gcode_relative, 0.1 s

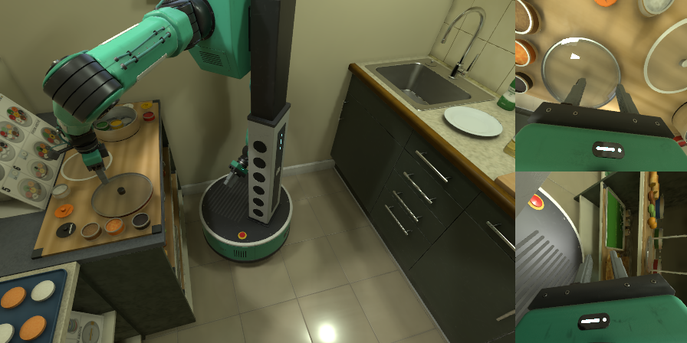R 51 96 520, 22 81 -55, 29 48 83, 34. L 257 555 921, 0 0 -100, 83 -55 0, 59. Base. Camera -506 918 1613, 30 -64 -71, -90 -44 2

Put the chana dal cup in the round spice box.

T2 G91 G1 X-19.1 Y15.4 Z-1.8 A-0.2 B0.0 C0.7 S59.0
